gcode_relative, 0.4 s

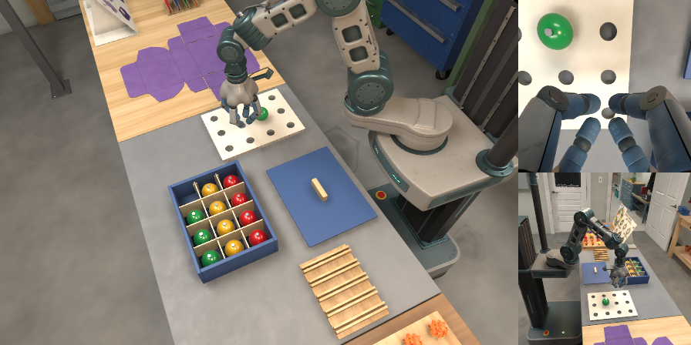R 504 -260 119, 0 0 -100, 66 76 0, 20, tips 0 -19 157, 19 0 157, 0 20 157, -20 0 157. Base. Camera 662 509 931, -14 -56 -82, -94 33 -7

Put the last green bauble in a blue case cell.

G91 G1 X-55.3 Y-58.8 Z-10.1 A0.0 B0.0 C0.0 S20.0
